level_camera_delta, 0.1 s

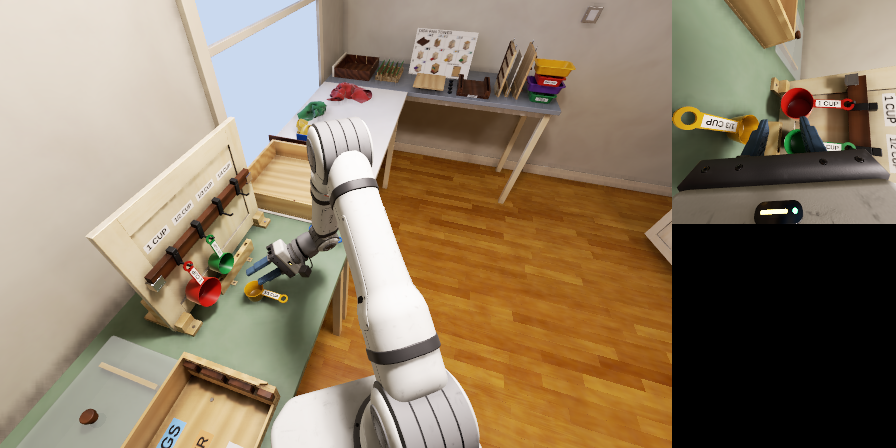R -225 710 476, -86 41 -32, -42 -91 -4, 44. Base. Camera 838, 0 72 69, 100 0 0

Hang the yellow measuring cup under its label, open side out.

R514507493536484487500 B500500500
